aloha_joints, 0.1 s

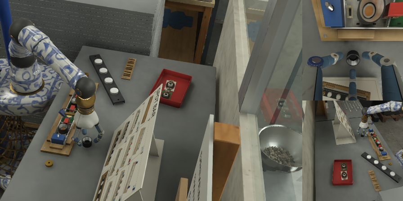R joints 68 36 35 81 -21 68 -87, 427 -373 35, 1 -1 -100, 56 83 0, 54, tips 0 -35 146, 30 17 146, -30 17 146. Torso joints 408. Base. Camera 653 -1353 1110, 0 76 -65, 99 8 10
[1.188, 0.634, 0.610, 1.421, -0.375, 1.195, -1.516, 0.38, 0.000, -0.035, 0.146, 0.030, 0.017, 0.146, -0.030, 0.017, 0.146, 0.408, 0.000, 0.000, 0.000]

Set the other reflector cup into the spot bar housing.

[1.188, 0.641, 0.606, 1.433, -0.379, 1.176, -1.513, 0.38, 0.000, -0.035, 0.146, 0.029, 0.017, 0.146, -0.030, 0.017, 0.146, 0.408, 0.000, 0.000, 0.000]
